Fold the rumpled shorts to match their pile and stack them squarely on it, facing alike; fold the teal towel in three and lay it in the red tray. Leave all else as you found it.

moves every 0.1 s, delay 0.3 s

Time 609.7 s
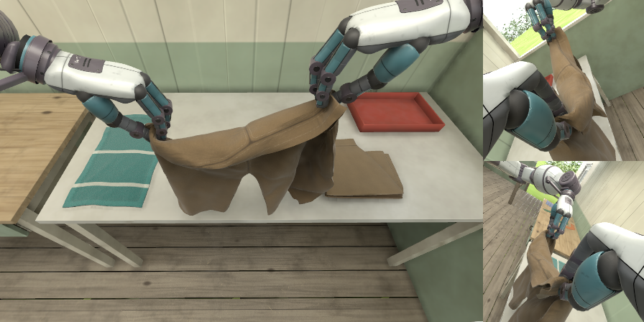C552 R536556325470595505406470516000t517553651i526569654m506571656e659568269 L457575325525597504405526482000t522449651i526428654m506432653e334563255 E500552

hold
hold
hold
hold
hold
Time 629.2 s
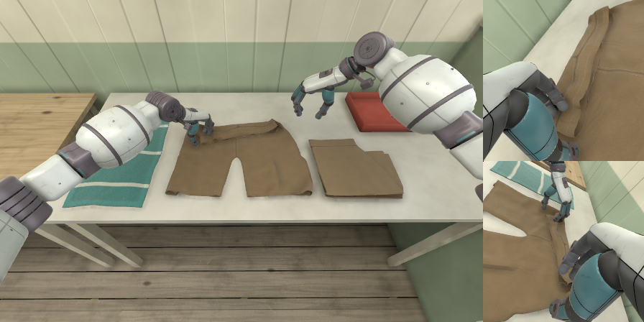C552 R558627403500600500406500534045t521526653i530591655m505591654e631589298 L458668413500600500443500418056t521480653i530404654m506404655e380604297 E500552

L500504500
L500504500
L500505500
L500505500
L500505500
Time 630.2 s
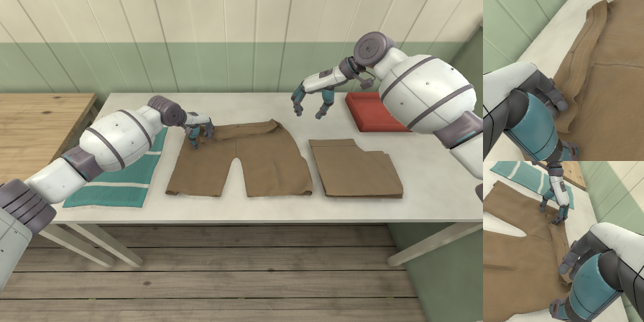C552 R558627403500600500406500534045t521526653i530591655m505591654e631589298 L458672413500600500443500418056t521480653i530404654m506404654e381606297 E500552

Li500499500
hold
hold
hold
hold
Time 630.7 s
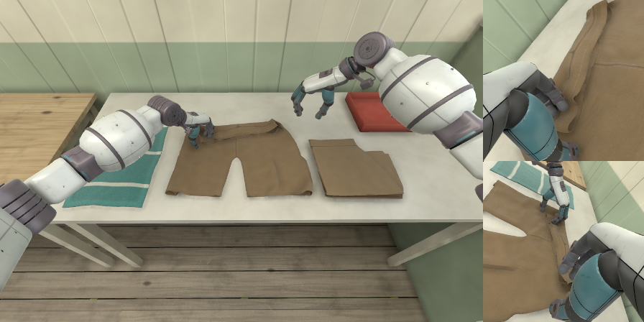C552 R558627403500600500406500534045t521526653i530591655m505591654e631589298 L458672413500600500443500418056t521480653i530404654m506404654e381606297 E500552

Lt500498500i500501500m500501500
L501501501t500497500
Lt501488499i500507500m500503500
L501501502t502477496i500514498m500507499
L501501502t503467491i500522495m500512497
L501502502t502473492i500520495m500512497
L501501501t500487497i500511498m500509499
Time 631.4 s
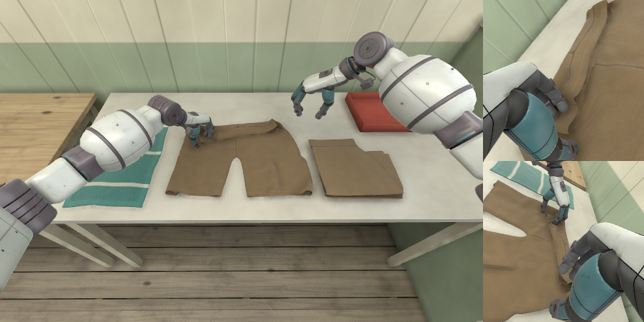C552 R558627403500600500406500534045t521526653i530591655m505591654e631589298 L458672413500600500443500418046t522473653i530407654m506406654e381606297 E500552

L502500502t499500502i500503501
Lt499506503i500500501m500502501
L501501502t499507503i500499501m500502501
L501502502t499507503i500498502
Lt499506502i500497501m500500501
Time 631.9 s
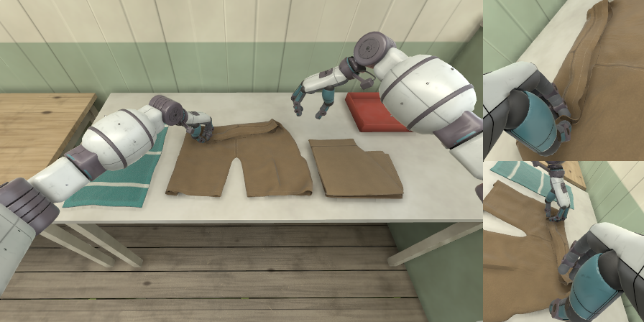C552 R558627403500600500406500534045t521526653i530591655m505591654e631589298 L459673414500600500443500418005t523448648i530426652m506420652e382606298 E500552

L501501502t499510503i500494502m500498502
Li500494502
L501502502t499504502i500494502
L501502502t500501501
L501502502t501492499i500502500m500502500
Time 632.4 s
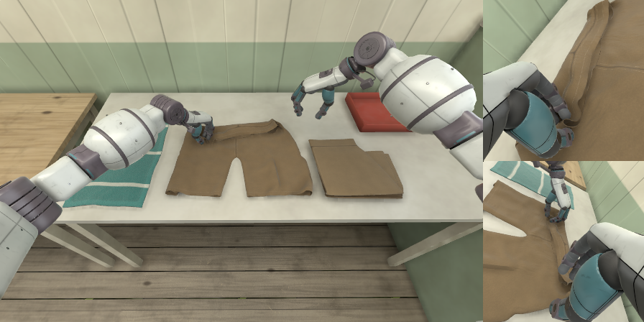C552 R558627403500600500406500534045t521526653i530591655m505591654e631589298 L460673415500600500443500418018t522460652i530424653m506421654e383606299 E500552

L501502502t502480494i500509497m500506498
L501502502t503470489i500516495m501510497
L501501502t503471487i500518493m501510496
Lt502478490m500508497
L501501501t503478490i499516494
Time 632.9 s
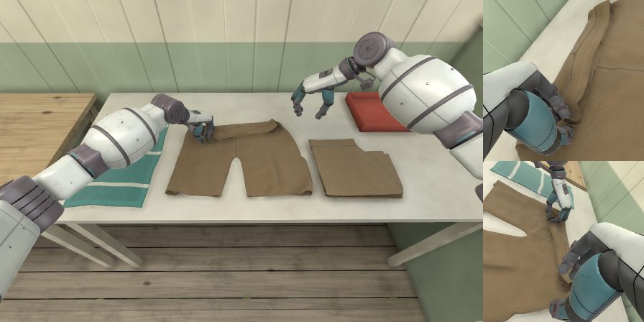C552 R558627403500600500406500534045t521526653i530591655m505591654e631589298 L460673416500600500443500418004t523450650i530428652m506424653e384606299 E500552

L502502502i499517494m500505499
Lt503478490
L501501502t503477489i499519493m501506498
Lt503476489
Lm500506498
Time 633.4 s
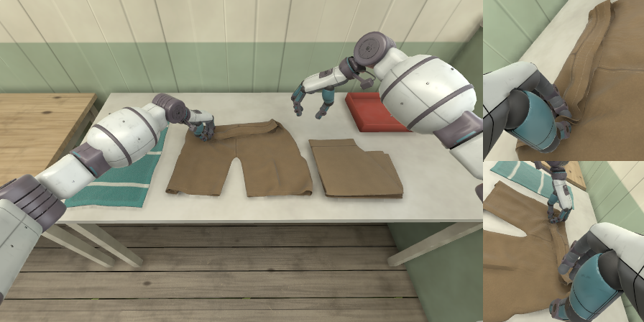C552 R558627403500600500406500534045t521526653i530591655m505591654e631589298 L461673417500600500443500418000t523447649i530428653m506430651e385606300 E500552

L500502500t503475489i499519493
hold
Lt503474488i499520492m501506497
Lm501507497
Lt503473488i499521492
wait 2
Lt503472487i499521491m500508497
L500500500
L500499501500499500500i498522491
L500497501500498500500
L500492501500497500500t503471487
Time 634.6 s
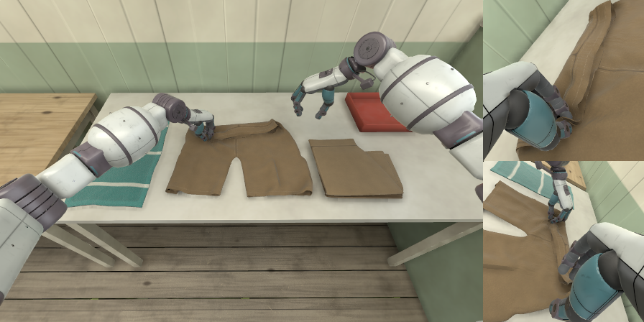C552 R558627403500600500406500534045t521526653i530591655m505591654e631589298 L461672417500600500443500418000t523447651i531429654m506432652e385606300 E500552

L499487502500496500500m501507496
L499484504500495500500t504471486i500523490m501508496
L499484505500494500500t504471486
L499485507500493501500
L498486507500493501500
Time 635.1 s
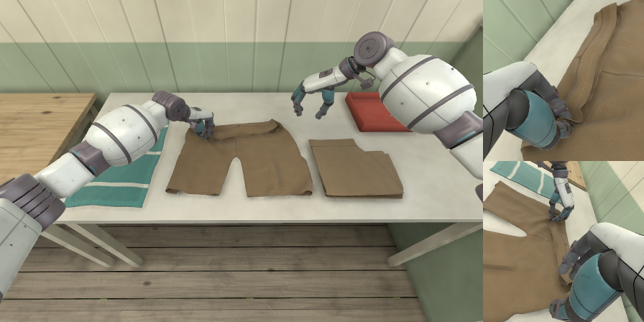C552 R558627403500600500406500534045t521526653i530591655m505591654e631589298 L461669417500600500446500416000t522447651i529428654m506433653e385605300 E500552

L498487509500492500500
L497488510500491500500
L496488512500490500500
L494488515500490500500
L494490516500490500500
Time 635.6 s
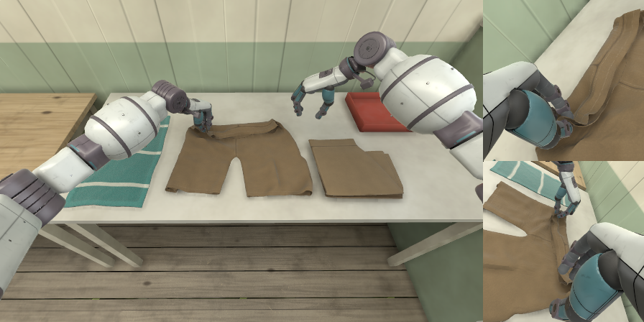C552 R558627403500600500406500534045t521526653i530591655m505591654e631589298 L460662421500600500457500410000t523447651i533429654m506433653e385604302 E500552

L494491517500490501500
L494492517501490501500
L495493517501490501500
L494497516500490500500
L495499516500489500500
